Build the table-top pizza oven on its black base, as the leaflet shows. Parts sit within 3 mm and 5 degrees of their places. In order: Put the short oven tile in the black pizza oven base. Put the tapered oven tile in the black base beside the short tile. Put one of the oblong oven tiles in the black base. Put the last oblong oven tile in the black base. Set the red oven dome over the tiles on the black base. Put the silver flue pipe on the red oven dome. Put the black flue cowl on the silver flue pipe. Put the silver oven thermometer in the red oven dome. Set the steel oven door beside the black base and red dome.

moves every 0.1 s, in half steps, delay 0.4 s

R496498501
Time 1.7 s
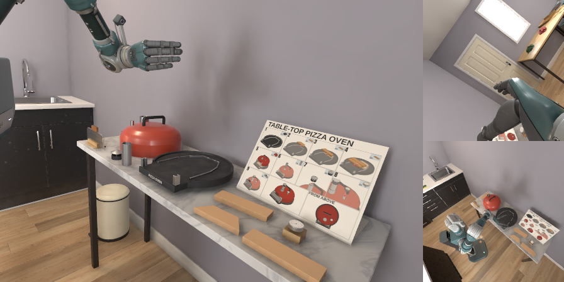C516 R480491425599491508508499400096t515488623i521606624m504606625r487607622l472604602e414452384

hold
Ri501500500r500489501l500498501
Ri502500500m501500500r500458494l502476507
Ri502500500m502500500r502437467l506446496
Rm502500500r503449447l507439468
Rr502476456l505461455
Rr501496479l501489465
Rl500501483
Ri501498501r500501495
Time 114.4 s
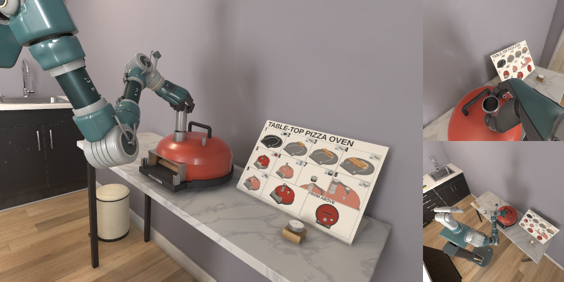C516 R478540483516574565597500477035t515522624i524571625m506572625r490543556l478542551e447552388

R496520499
R496512499
hold
hold
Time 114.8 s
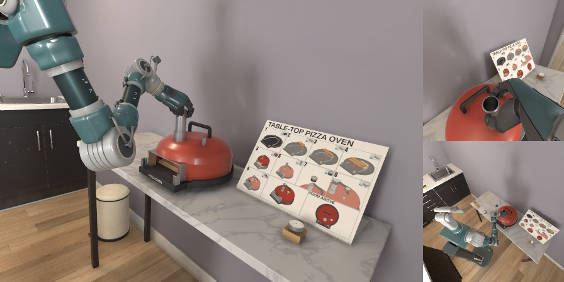C516 R478545483515574565597501477035t515522624i524571625m506572625r490543556l478542551e446553386

Rt502519496i498492498m500490497
Rt501506499i499497499m500497499
Rt500499500i500501500m500501500
Rt500499500m500501500
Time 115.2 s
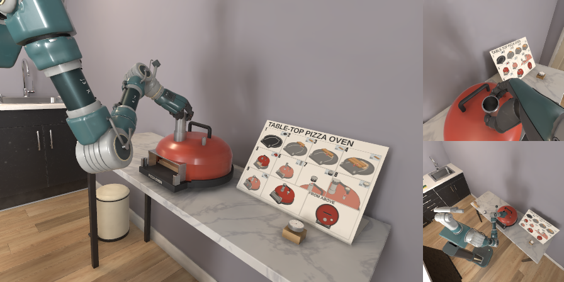C516 R478547483515574565597500477035t515522624i524571625m506572625r490543556l478542551e445554385

R497502500t500499500i500502500m500502500
Rt500498500i500502500m500502500
Rt499494500i500506500m500506500r500499501l500499501
Rt500490500i500510500m500510500r500499502l500500503
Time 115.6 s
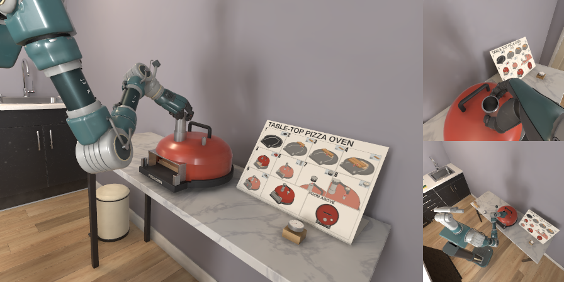C516 R478547483515574565597500477039t515519624i524573625m507573625r490543556l478542551e445554385

Rt500490500i500510500m500509500r500498506l501498505
Rt500494500r500499504l500499503
Rr500497504l501498505
Rr500498503
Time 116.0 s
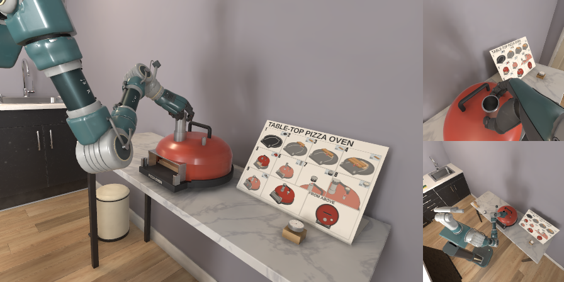C516 R478548483515574565597501477050t515514625i524579625m507580625r490542557l478541552e445554385

Rr500499503l501499503
hold
Rr500501501l500500501
Rr500501501
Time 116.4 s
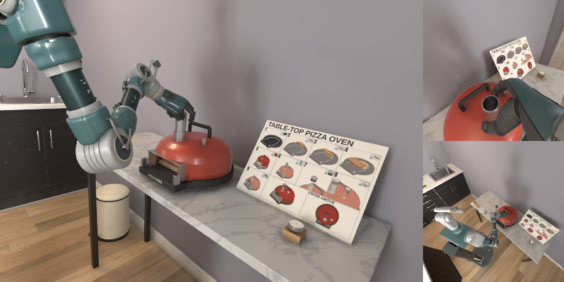C516 R478548483515574565597501477062t515508624i524585625m507585625r490539563l479539558e445554385

R496496496r500501501
R494484486r500500502e510498493
R492470472r500500501e513496490
R490462465
R489458460
R487456462
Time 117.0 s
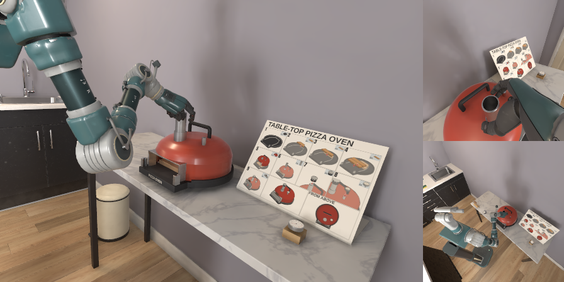C516 R478547482515574565597501477062t515508624i524585625m507585625r490540565l478539560e446554384

R489454463
R489448463
R490446465e520492508
R492464477
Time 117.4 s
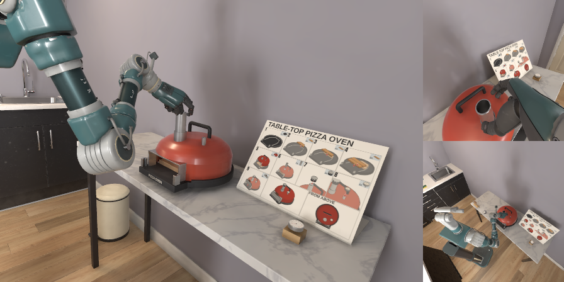C516 R476539475515574565597501477062t515508624i524585625m507585625r490540566l478539560e447553382

hold
hold
R497500500
R494500500500498500500t500498500i500503500m500503500
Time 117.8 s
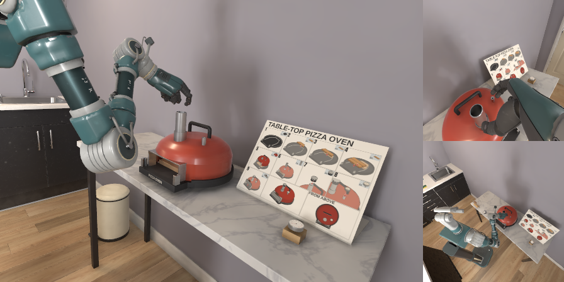C516 R475528467515574565597501477062t515508624i524585625m507585625r490540566l478539560e450552384

R482502510500490500500t500495500i500505500m500506500
R465506524499482499500t500496500
R445512538499474499500
R432516548500468500500e492502506
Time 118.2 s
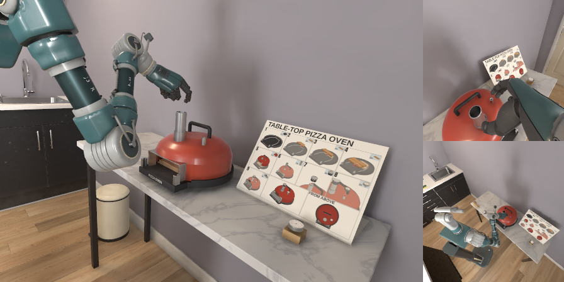C516 R475528467515574565597501477063t515508625i524586625m507585625r490540566l478539560e450552384

R425522552500464500500e494502506
R426528554499464499500e492504503
R431548550499466499500e489506492
R435566545499468501500e489506477
